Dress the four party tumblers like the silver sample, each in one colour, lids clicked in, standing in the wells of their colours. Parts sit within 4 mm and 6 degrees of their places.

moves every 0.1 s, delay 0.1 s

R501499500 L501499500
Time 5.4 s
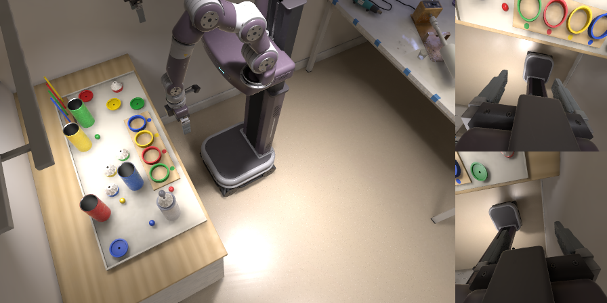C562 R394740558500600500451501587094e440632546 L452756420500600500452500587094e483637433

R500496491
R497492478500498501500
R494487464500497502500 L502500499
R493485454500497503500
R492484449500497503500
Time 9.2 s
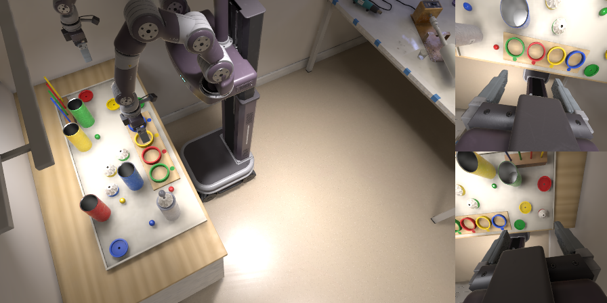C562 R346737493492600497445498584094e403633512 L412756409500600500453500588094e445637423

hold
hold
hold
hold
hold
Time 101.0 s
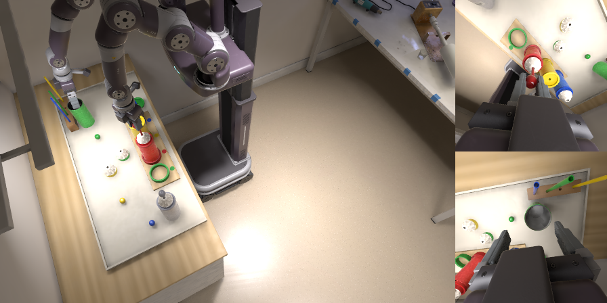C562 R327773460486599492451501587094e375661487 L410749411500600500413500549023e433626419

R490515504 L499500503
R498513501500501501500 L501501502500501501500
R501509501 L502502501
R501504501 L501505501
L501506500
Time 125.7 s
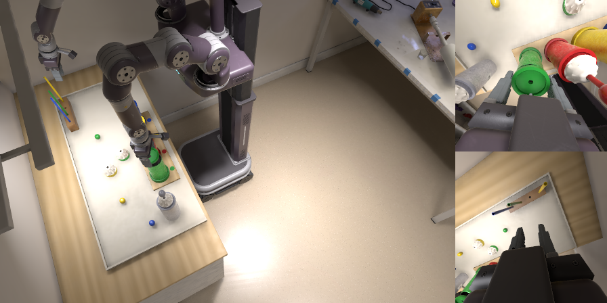C562 R316757478483598496481501598031e373652499 L420777392500600500503500600073e427651397

hold
L504503501
L507508500
L506511500
L502512500
L501512501
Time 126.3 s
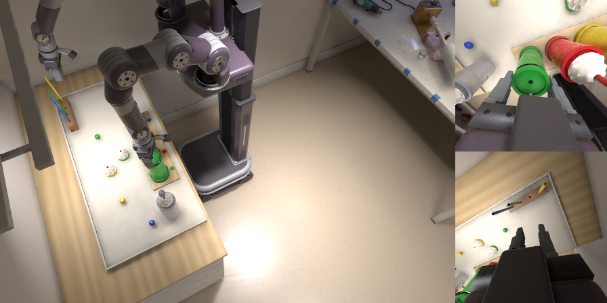C562 R316757478483598496481501598031e373652499 L421781391500600500503500600073e427654396

L501511501
L501509501
L501510501
L501511501
L501510501
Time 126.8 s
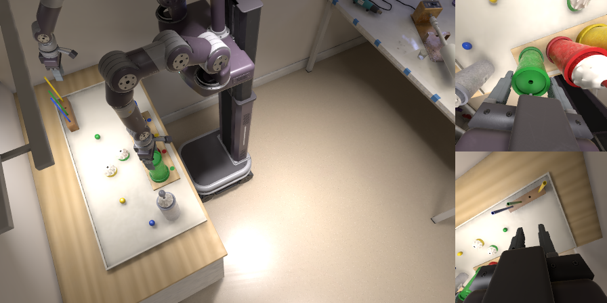C562 R317756478483598496481501598031e373652498 L421783391500600499503501600073e426657395

L501505501
L501499501
L501494501
L501490501
L502490501
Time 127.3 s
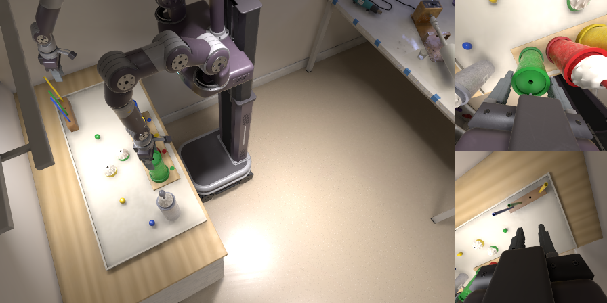C562 R316757477483598496481501598031e373652499 L421783391500600500503500600073e426656395

hold
L501497501
hold
L500500501
L501504501
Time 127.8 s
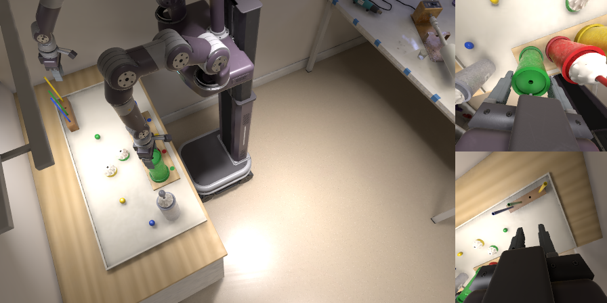C562 R316757478483598496481501598031e373652499 L421781391500600499503501600073e427654396

L501507501501500500513
L501505501
hold
L501500500500500500500
R500499498 L500497500
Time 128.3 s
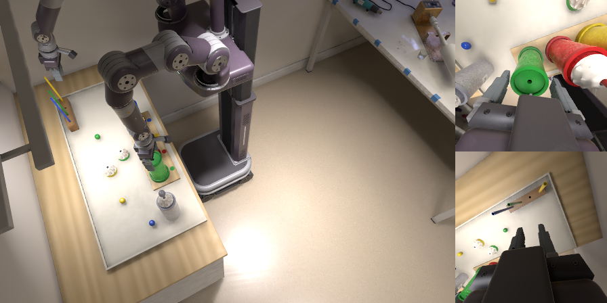C562 R316757478483598496481501598031e373652499 L421783392500600500503500600086e426657395

R495497486500502501500 L499486500
R490495472501505501500 L498473499
R485495460501508502500 L492469497500502500500
R483497455500509503500 L484472495500504500500
R486501462499507502500 L469477492500508500500
